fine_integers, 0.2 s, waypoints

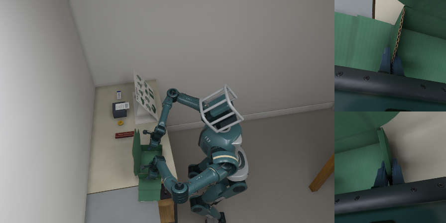R 505 -80 45, 42 -1 -91, 0 -100 1, 10. L 503 148 19, 41 1 -91, 2 -100 0, 3. Base. Camera 313 994 1464, 3 -71 -70, -100 -1 -4
50505,-7951,4467,30555,11,6728,994,50313,14776,1933,-30653,-328,-6599,265,0,0,0

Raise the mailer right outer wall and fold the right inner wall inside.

50303,-7752,867,30473,-86,7794,806,50322,14845,971,-30541,-141,-7074,0,-3,20,4
